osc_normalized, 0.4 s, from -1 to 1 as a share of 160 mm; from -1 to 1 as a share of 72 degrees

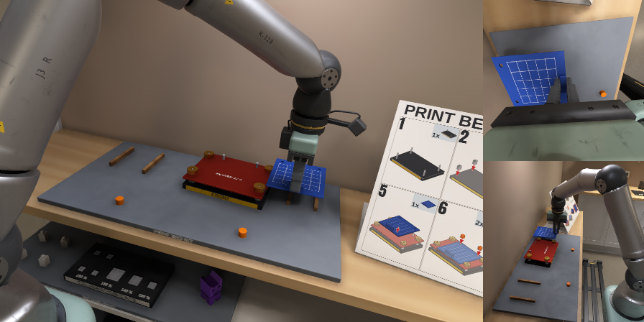R 422 -353 933, 0 -1 -100, -100 1 0, 11. Camera -142 -354 1261, 87 18 -46, 25 -96 9

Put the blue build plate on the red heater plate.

[-0.030, 0.561, 0.032, 0.002, 0.003, -0.024, 1.00]
